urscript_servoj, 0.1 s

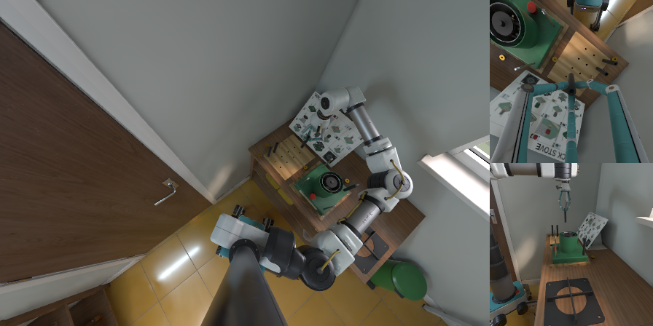R joints 92 32 -81 76 -91 99 160, 598 -109 310, 1 0 -100, 42 91 1, 12, tips 0 -13 198, 11 7 199, -10 6 198. Torso joints 438. Base. Camera 36 16 1137, 34 15 -93, 39 -92 0
servoj([1.6113, 0.5529, -1.4176, 1.3322, -1.5913, 1.7353, 2.7858])
rq_move(237)
set_thumb([0.000, -0.013, 0.198])
set_index([0.011, 0.007, 0.199])
set_middle([-0.010, 0.006, 0.198])
set_torso([0.438])
set_base([0.000, 0.000, 0.0000])

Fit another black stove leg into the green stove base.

servoj([1.6213, 0.7188, -1.3927, 1.5336, -1.5486, 1.7796, 2.8199])
rq_move(255)
set_thumb([0.000, -0.005, 0.196])
set_index([-0.002, -0.002, 0.194])
set_middle([0.003, 0.001, 0.193])
set_base([0.000, 0.000, 0.0001])
